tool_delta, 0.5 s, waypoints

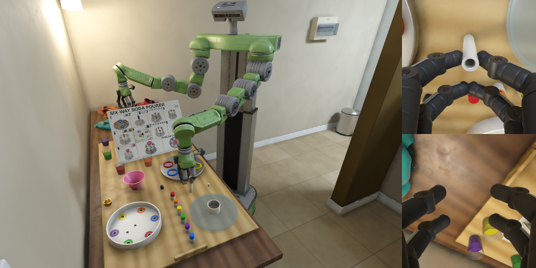R -509 527 1409, 0 100 0, 85 0 -53, 45, tips 18 -31 147, 18 30 146, -18 30 146, -18 -30 146. L -71 631 773, 0 100 0, 40 0 -92, 10, tips 18 14 146, 18 -13 146, -18 -6 143, -18 6 143. Base. Camera 719, -1 46 89, 100 1 0

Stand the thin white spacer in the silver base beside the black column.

R500500500500500500501t500500500i500500500m500500500r500500500 L504485446500500511490t500487494i500517492m500510495r500490495 B500500500
